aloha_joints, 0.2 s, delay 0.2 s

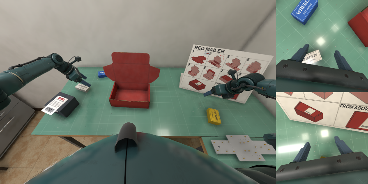R joints 64 84 -86 97 -104 44 -159, 461 -493 82, 43 -1 -90, -4 -100 -1, 78. L joints 76 37 -89 44 110 -63 -60, 640 303 86, 22 -37 -90, -86 -50 0, 82. Torso joints 425. Base. Head -5 49. Camera 107 -7 551, 66 -5 -75, -8 -100 0
[1.334, 0.646, -1.553, 0.776, 1.922, -1.094, -1.049, 0.74, 1.112, 1.473, -1.493, 1.689, -1.819, 0.772, -2.783, 0.70, 0.425, 0.000, 0.000, 0.000, -0.082, 0.850]

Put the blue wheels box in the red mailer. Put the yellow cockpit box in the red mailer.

[1.334, 0.644, -1.553, 0.773, 1.922, -1.094, -1.050, 0.74, 1.112, 1.472, -1.493, 1.687, -1.819, 0.773, -2.784, 0.70, 0.425, 0.029, 0.063, -0.139, -0.080, 0.850]
